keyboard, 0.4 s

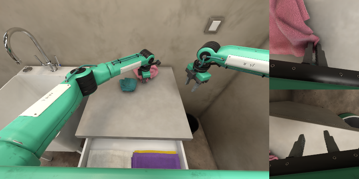R 308 463 432, 0 100 0, 33 0 -94, 46. L 65 576 589, -1 100 8, 18 8 -98, 8. Base. Camera 1461, 0 75 66, 100 0 0

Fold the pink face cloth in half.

R> d1 L> d19 r29 s24 k2 e2 x6
